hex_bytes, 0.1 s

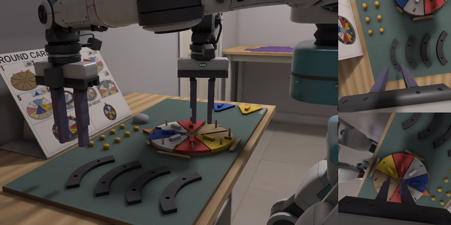R 84 278 851, -1 100 0, -99 -1 11, 30. L -211 255 660, 0 100 0, 90 0 -43, 43. Base. Camera 359, -1 29 96, 100 2 0

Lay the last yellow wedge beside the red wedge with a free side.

6F07777ED7FF804846C3F800800800800800800A9B800800800
